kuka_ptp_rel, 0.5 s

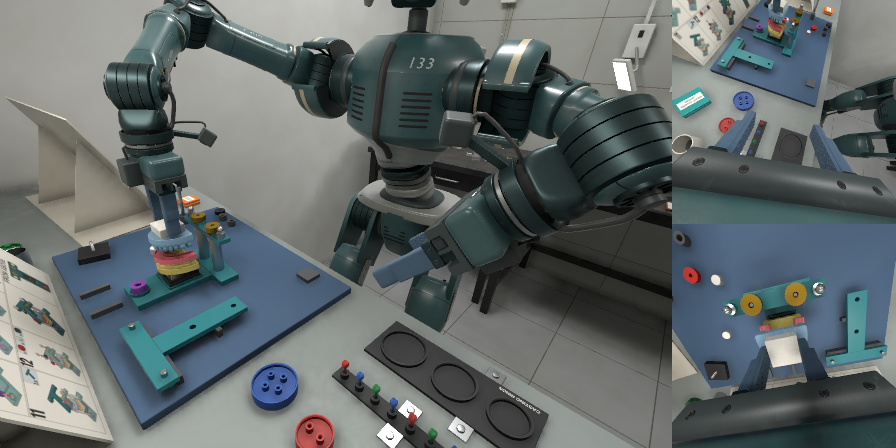R joints 115 29 -127 86 -65 70 53, 520 -175 985, 0 0 -100, 12 99 0, 39. L joints 70 66 -63 101 121 -75 121, 449 216 1041, 0 -70 -71, -100 0 0, 76. Torso joints 407. Base. Camera 759 342 1249, -72 -52 -46, -60 80 3

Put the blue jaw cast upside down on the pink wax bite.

R: PTP_REL {A1 -0.24, A2 -0.03, A3 -0.10, A4 0.06, A5 -0.21, A6 -0.25, A7 0.24}
R: GRIP(0.0)
